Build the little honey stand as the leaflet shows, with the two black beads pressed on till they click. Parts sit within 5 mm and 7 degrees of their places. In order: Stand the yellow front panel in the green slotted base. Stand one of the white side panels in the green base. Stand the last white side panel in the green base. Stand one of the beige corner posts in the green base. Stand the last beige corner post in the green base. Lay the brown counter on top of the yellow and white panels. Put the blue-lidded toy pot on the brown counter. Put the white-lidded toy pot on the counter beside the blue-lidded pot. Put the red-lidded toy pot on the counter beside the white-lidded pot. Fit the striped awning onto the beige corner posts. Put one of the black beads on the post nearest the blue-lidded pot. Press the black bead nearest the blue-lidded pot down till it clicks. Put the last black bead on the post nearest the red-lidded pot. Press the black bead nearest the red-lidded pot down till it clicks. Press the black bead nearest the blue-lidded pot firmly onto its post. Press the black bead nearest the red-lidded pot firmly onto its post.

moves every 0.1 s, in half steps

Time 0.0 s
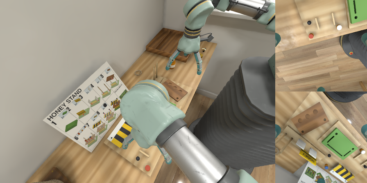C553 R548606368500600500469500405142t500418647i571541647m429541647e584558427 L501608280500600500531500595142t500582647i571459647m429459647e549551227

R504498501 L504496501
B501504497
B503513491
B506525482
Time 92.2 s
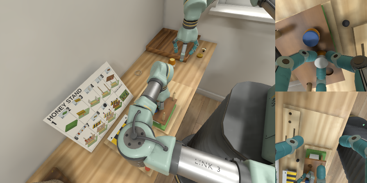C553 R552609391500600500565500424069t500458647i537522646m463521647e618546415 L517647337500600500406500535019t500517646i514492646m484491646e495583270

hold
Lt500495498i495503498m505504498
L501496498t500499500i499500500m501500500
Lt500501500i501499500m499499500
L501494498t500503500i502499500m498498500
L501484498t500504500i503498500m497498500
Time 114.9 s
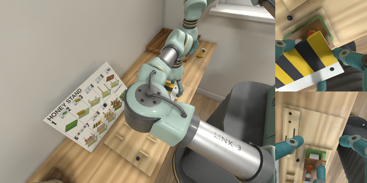C553 R552609391500600500565500424069t500458647i537522646m463521647e618545415 L530624347499600499551502586080t500531645i551472647m451473647e502558283

L501536496
L501532496
L501528496
L501524496t500496499
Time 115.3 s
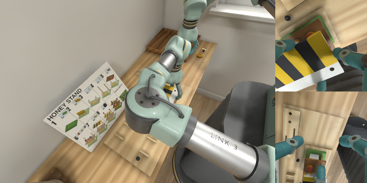C553 R552609391500600500565500424069t500458647i537522646m463521647e618545415 L530630346499600498551502586080t500531645i551472647m451473647e502562284

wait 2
Lm519505498
hold
L501498498
hold
L501500498
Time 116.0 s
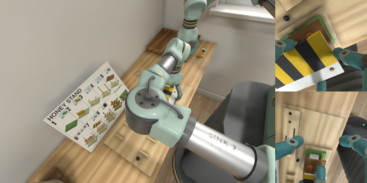C553 R552609391500600500565500424069t500458647i537522646m463521647e618545415 L530632346499600498551502586080t500531645i551472647m451473647e502563284

L503506497
L503512497
L504512495500502500500
L503508497
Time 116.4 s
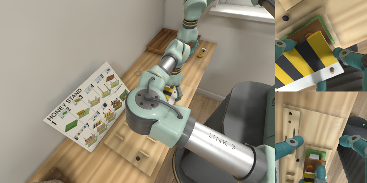C553 R552609391500600500565500424069t500458647i537522646m463521647e618545415 L531633346499600498551502586080t500531645i551472647m451473646e502564284

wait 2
L501498496t500497499i485505499m514504499
Lt500499500i495501500m505501500
L501496498t500501500i501500500m499500500
L501492498t500502500i502499500m498499500
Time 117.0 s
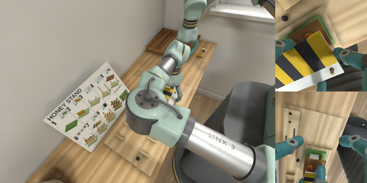C553 R552609391500600500565500424069t500458647i537522646m463521647e618545415 L531634346499600498551502586083t500532645i552472647m450473646e502565284

L501474496t500504500i502498500m497498500
L498454491502498501500t500500501i496500500m505501500
L484440470502488501500t500494499i488505500m512505500
L465438442500476500500t500488497i482510499m519510499
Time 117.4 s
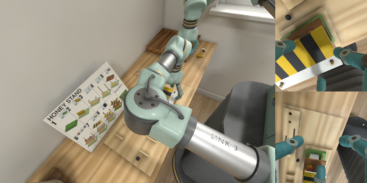C553 R552609391500600500565500424069t500458647i537522646m463521647e618545415 L530627345499600499549502587074t500531645i547473647m455475646e501561283

L446458412500464500500t500499501i498501500m502501500
L433478391500458500500t500495502i497502500m504502500
L426496381500452500500t500501503i493504501m507504501
L423502376502450501500t500497501i490506500m511506500
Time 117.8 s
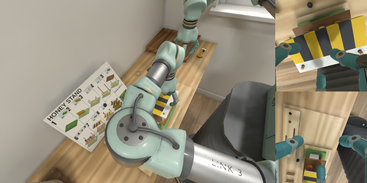C553 R552609391500600500565500424069t500458647i537522646m463521647e618545415 L519624329499600499528501596059t500526647i539478647m464480647e495559267

L423506376502448501500t500496500i490506500m510506500
L424506374500450500500i489506500m511506500
L424506374500450500500i489506500m511506500
L423506376500450500500i489506500m509505500
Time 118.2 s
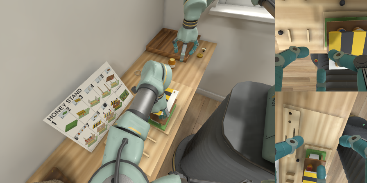C553 R552609391500600500565500424069t500458647i537522646m463521647e618545415 L507625310500600499501501600037t500522647i526485647m476487647e490560245

L423506376500448500500i495503500m505503500
L423508376500448500500i495503500m503501500
L425514377500450500500t500496499i494503498m506503498
L428524380500452500500t500501500i497502500m501500500
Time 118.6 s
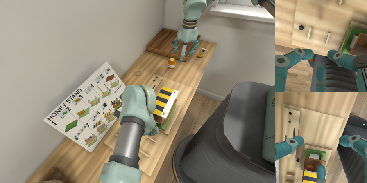C553 R552609390500600500565500424069t500458647i537522646m463521647e618545415 L495627291500600500474500597027t500521646i519489646m482489646e491563223

L435548392500456500500t500501500
L443576407500462500500m498499501
L461604435500472500500
L477622458
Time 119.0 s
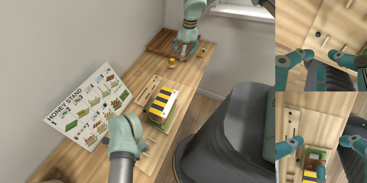C553 R552609390500600500565500424069t500458647i537522646m463521647e618545415 L486639278501600500455500590028t500522646i519489647m481489647e495569209

L490630478499492502500
L496626491
L501606496
L502580499
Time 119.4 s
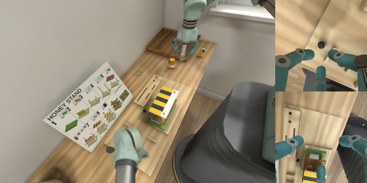C553 R552609390500600500565500424069t500458647i537522646m463521647e618545415 L485658276500600500454500589029t500522647i519489647m481489647e495579208

L504548499
hold
hold
L502500501
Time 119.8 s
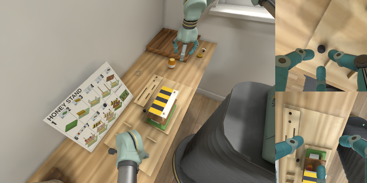C553 R552609390500600500565500424069t500458647i537522646m463521647e618545415 L485663276500600500454500589029t500522646i519489647m481489647e495583209

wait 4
L504496501
hold
hold
L504498501
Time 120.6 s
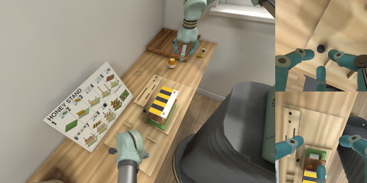C553 R552609390500600500565500424069t500458647i537522646m463521647e618545415 L485663276500600500454500589029t500522647i519489647m481489647e495583209

hold
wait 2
L502510499
L502524499
L502540499
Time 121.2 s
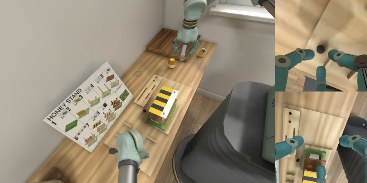C553 R552609390500600500565500424069t500458647i537522646m463521647e618545415 L485664276500600500454500589029t500522647i519489647m481489647e495584210

L502550499
L502548499
L502542499t500496500i496502500m504502500
L502526499500500500500t500495500i495503500m504503500
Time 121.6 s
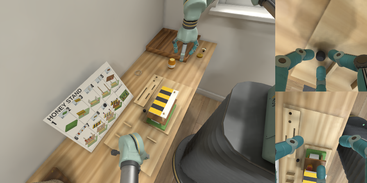C553 R552609390500600500565500424069t500458647i537522646m463521647e618545415 L486672276500600500454500589028t500522647i519489647m481489647e495588211

L502514499i495503500m505503500
Lt500495500i495503500m505503500
Lt500495500i495503500m505503500
Lt500495500i495503500m505503500
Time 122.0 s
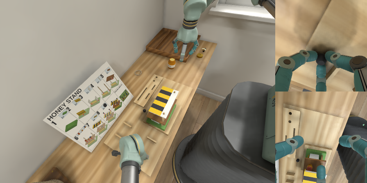C553 R552609390500600500565500424069t500458647i537522646m463521647e618545415 L486674276500600500454500589016t500516647i514492648m486492647e495589211

Lt500498498i495503497m504502497
Lt500494496i490506493m509505494
Lt500490494i485508490m514508491
hold
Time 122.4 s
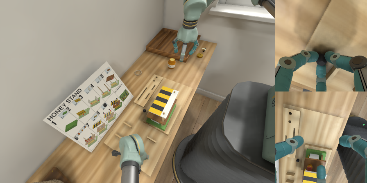C553 R552609390500600500565500424069t500458647i537522646m463521647e618545415 L486674276500600500454500589013t500516646i512493646m487493646e495589211

Li487507493
hold
hold
L502476501
L507452506
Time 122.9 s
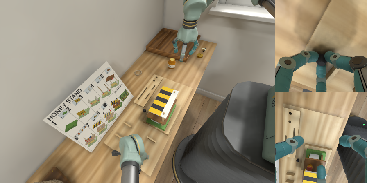C553 R552609390500600500565500424069t500458647i537522646m463521647e618545415 L486673276500600500454500589013t500515646i512493646m487493646e495589211

L522424525
L541406545500498500500
L560396565
L570392576
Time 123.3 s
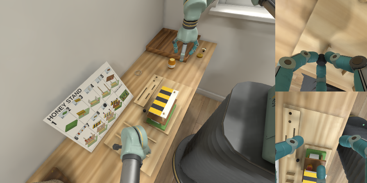C553 R552609390500600500565500424069t500458647i537522646m463521647e618545415 L490661282500600500453500588013t500515646i512493646m487493646e494583214

L574392584500498500500
L575392586
L578394585
L578392585500498500500
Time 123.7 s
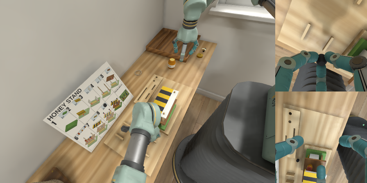C553 R552609390500600500565500424069t500458647i537522646m463521647e618545415 L501645295500600500452500588013t500515646i512493646m487493646e490576226

L578394583
L576394582
L574396582500498500500
L570406576
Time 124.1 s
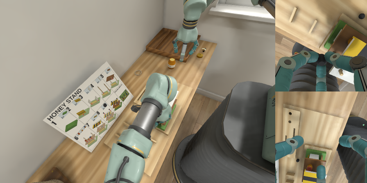C553 R552609391500600500565500424069t500458647i537522646m463521647e618545415 L513629308499600500452500588013t500515646i512493646m487493646e490568242

L556444560
L538484540501498498500
L520508518
L509510507
